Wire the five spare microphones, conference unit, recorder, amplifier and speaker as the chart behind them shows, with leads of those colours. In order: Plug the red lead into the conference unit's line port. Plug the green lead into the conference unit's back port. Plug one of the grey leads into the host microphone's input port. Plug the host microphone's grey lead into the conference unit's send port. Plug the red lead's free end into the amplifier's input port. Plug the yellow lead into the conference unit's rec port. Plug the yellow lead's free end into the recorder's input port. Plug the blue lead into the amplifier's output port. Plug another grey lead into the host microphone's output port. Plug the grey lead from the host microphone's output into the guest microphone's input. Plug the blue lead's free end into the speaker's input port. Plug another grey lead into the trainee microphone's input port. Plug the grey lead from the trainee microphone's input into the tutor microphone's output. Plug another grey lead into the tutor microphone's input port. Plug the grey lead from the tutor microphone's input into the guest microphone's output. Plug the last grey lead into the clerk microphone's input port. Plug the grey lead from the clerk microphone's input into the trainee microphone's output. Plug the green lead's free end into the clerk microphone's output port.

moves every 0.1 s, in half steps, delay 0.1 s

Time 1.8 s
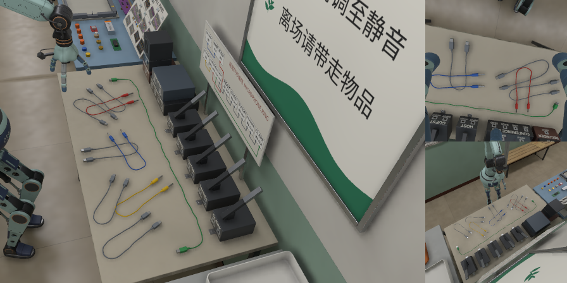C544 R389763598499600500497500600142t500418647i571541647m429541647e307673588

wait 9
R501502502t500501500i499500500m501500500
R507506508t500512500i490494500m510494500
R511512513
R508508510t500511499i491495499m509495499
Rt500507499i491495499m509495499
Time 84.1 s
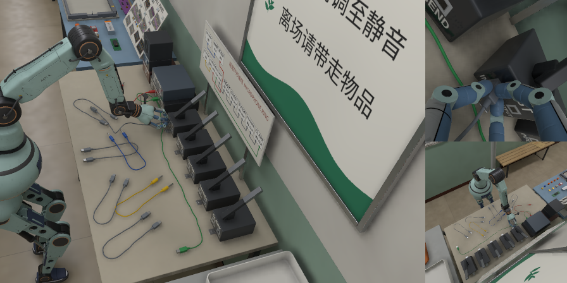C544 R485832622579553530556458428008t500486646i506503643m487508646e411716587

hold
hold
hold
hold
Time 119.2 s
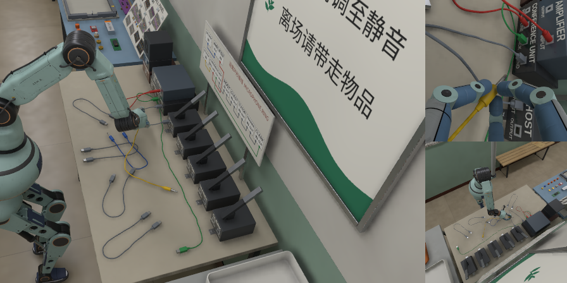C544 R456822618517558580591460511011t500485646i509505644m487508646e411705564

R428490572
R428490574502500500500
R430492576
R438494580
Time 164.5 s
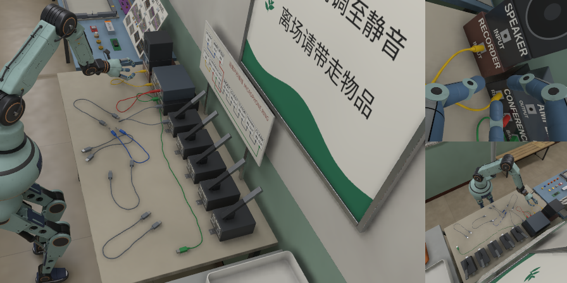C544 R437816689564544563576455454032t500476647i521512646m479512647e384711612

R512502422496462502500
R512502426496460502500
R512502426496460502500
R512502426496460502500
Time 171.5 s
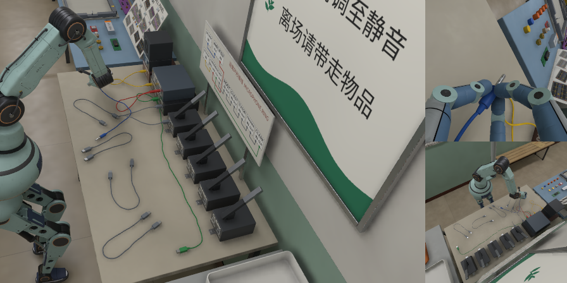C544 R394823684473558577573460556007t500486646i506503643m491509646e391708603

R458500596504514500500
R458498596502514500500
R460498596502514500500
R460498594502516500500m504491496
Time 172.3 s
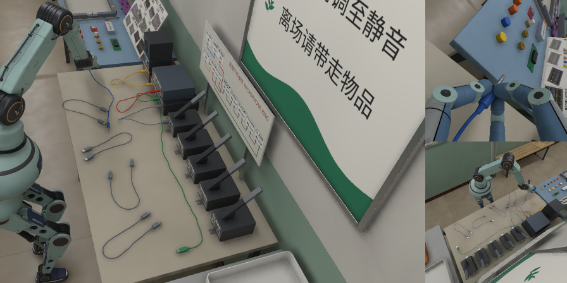C544 R383823713497557582586460531007t500485646i506503643m490508646e376712618

R518502456502542500500
R520502452502546500500
R522502450500550500500
R522504448500554500500
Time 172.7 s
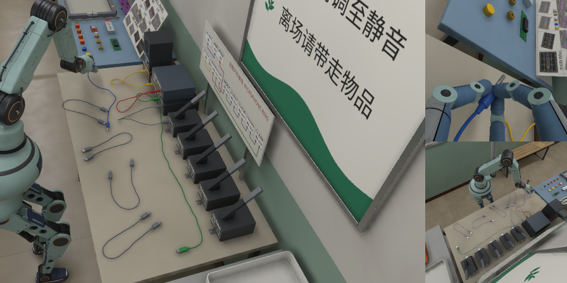C544 R388824702524557579592460501007t500485646i506503643m490508646e371708617

R524504444500560500500i499499500m505490496
R526502440500564500500
R528502436500566500500
R530504434500568500500
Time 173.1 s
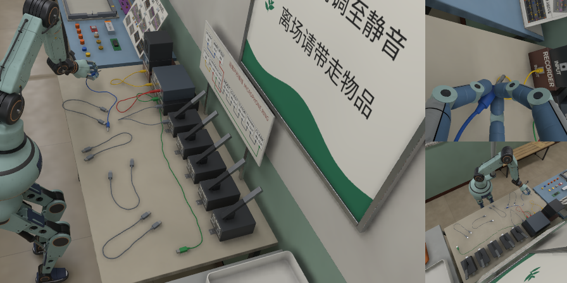C544 R394824688556557560583460461007t500485646i506503644m489508646e363707619

R530504438500564500500
R526504446500556498500
R520502458500542498500
R514502472500526500500
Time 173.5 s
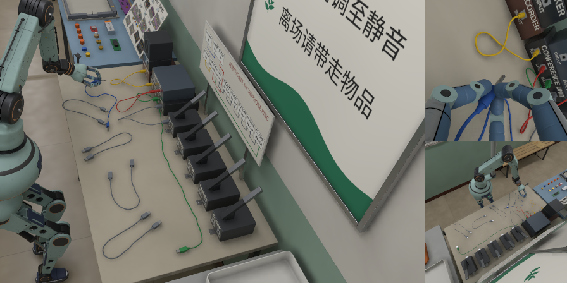C544 R400825675575557533561460432007t500485646i506503644m489508646e359709621

R508500488500512500500i501500500m504492496
Rt500506497i503501501m503493497
hold
Ri499500499
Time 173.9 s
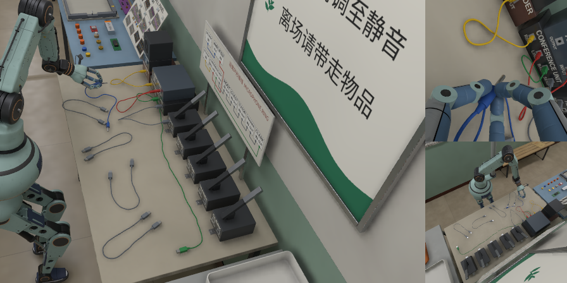C544 R401825673577557529557460429008t500485646i507503644m489508646e359709621

R500500500t500503499i500501501m501496499
hold
R510498500i501501501
R528492500m502495498
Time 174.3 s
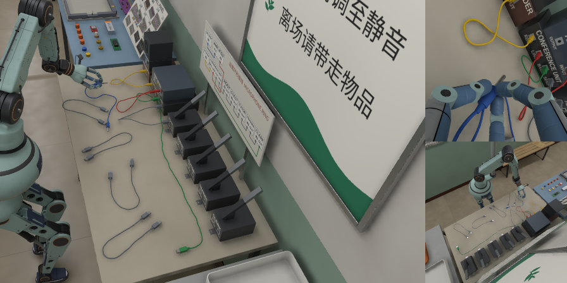C544 R402825673577557529557460429009t500485646i507504645m488508647e359709621

R554484500
R580476500
R596472500
R602470499498498502500
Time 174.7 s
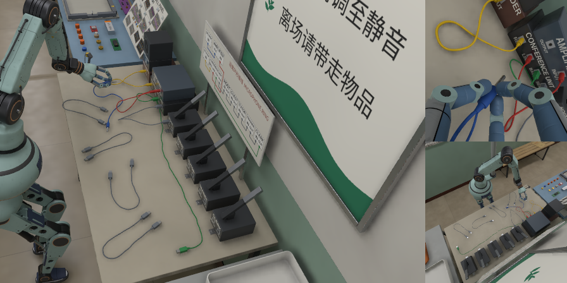C544 R418820673577557529557460429010t500485646i508504645m488508646e368706616

R602472499
R604476501500498502500t500505498i499500499m504495498
R598484506i498499499m505495497
R590488512t500506497i497499498m506494496
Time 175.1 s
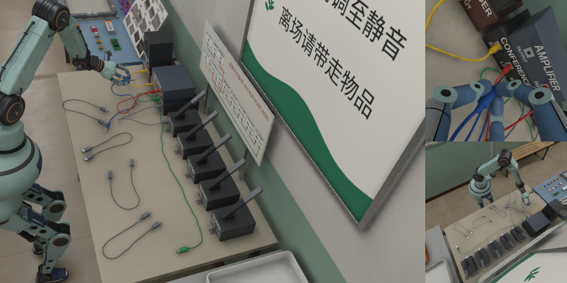C544 R438816674575559530559460429009t500485646i507504644m488508647e376705611

R572492516t500506497i497498498m507493496
R546498514t500507496i497498498m507493495
R524498508t500506497i499499499m506493496
R508500504t500505498i501500501m504494497
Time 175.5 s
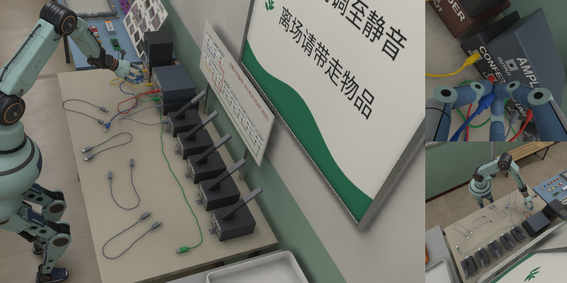C544 R451815677575559530559460429007t500486645i505503643m489508646e383708610

hold
hold
hold
Rt500504498i501501500m503495498
R508500502t500503499m502496499
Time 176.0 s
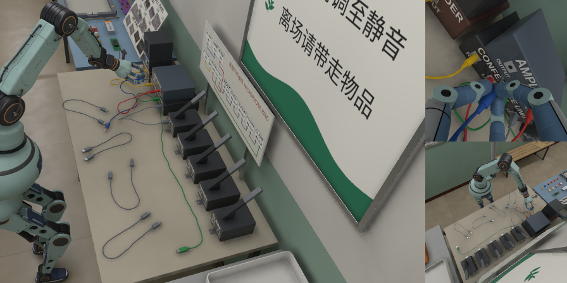C544 R452815677575559530559460429008t500486646i506503644m489508646e383708610

R520504508500502500500
R526504510i501501501
R522502508498502498500
R516500506
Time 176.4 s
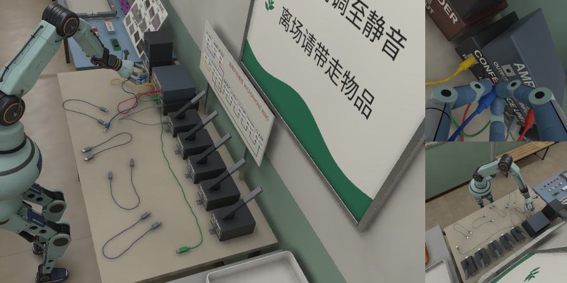C544 R455815678576559529558460429009t500485646i507504644m488509647e385710611

R514500506
R514498506
R514498506
R512500504
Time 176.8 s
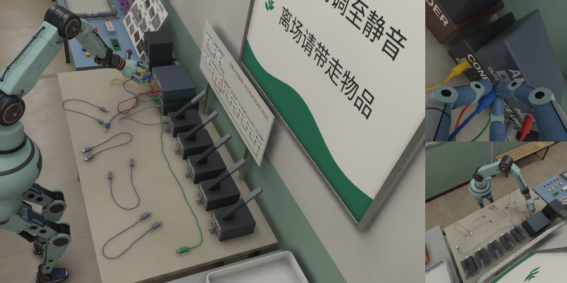C544 R459815680576558528557459429010t500485646i508505645m488509647e386712611

R506500502
hold
Rt500504498i499499499m504495497
Rt500503499m503496498
Rt500502499i500500499m502498499
Rt500500501i501500500m500500501
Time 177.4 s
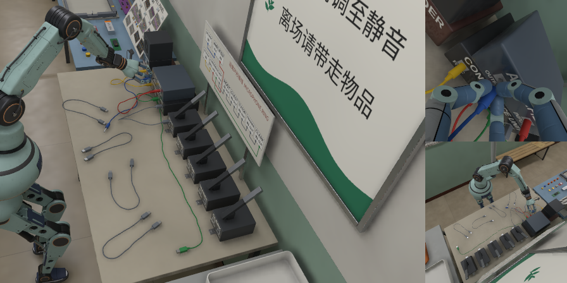C544 R460815680576558528557459429009t500485646i507504644m488508646e387713612

Rt500498500i503502501m498501500
Rt500496500i505503501m496502500
Rt500491499i510506501m492504499
Rt500492500i510506502
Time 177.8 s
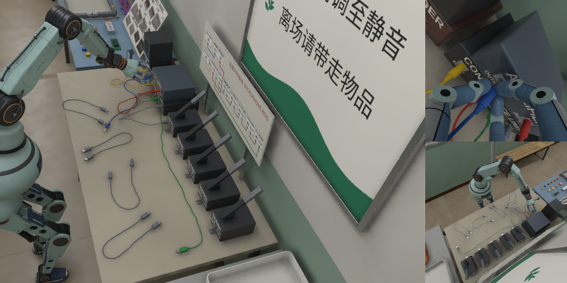C544 R460815680576558528557459429015t500482646i510506645m486510647e387713612

Rt500496500m495502500
hold
R496506498502500494500
R486516494506500484500i501501500
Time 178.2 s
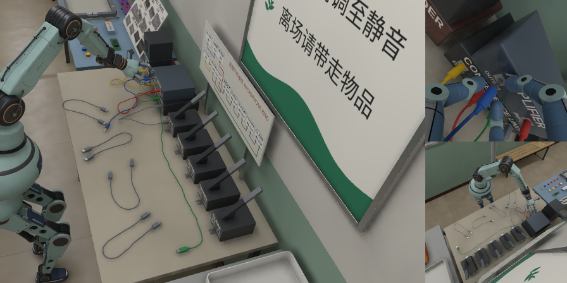C544 R460815680576558528557459429030t500476646i519511646m480512646e387713612

R476520492508498478500i501501500
R466514488510498474500
R470506490508500478500
R486502496504500490500
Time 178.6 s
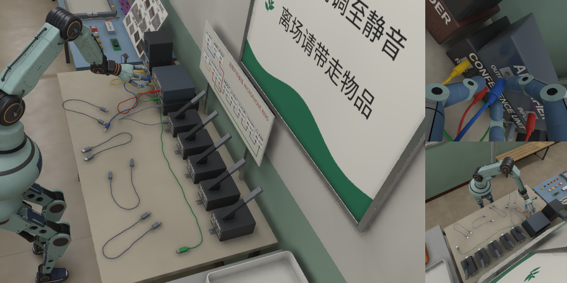C544 R455818678584543532551455427031t500477646i520512646m480512647e385717616

hold
hold
hold
R502498498t500501499i498499499m502498499
Rt500506498i493496497m507495497
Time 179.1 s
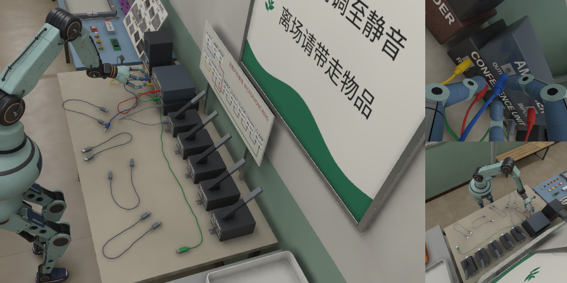C544 R454818678585541533550454426031t500477646i520512646m480512647e385717616

R502498498t500504500i496498500m504497500
hold
Rt500502502i499499502m501499502
Rt500503501i498498501m503498501
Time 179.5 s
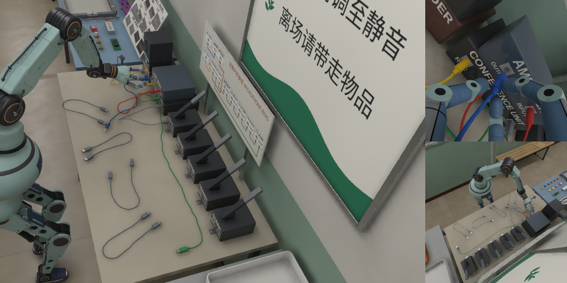C544 R454818677585541533550454426022t500481646i516510646m484509646e385717616

Rt500504500i497498500m504498500
Rt500506500i496497500m505497500
Rt500505500i495497500m505497500
Rt500505500m505498500
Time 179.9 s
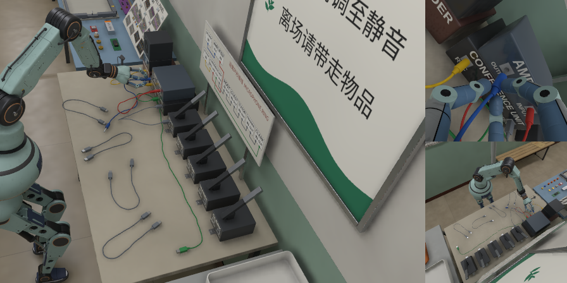C544 R454818677585541533550454426013t500486647i513507647m488507647e385717616

Rt500500499i500500499m505497500
Rt500503498i497498498m503499498
Rt500507496i491494495m508496495
Rt500508497m507496496
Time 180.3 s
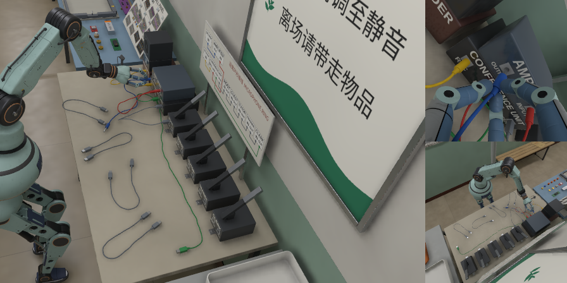C544 R454818677585541533550454426009t500487647i512507647m491505647e385717616

R504498502
R506496504
R512496506
R516496508m507497496
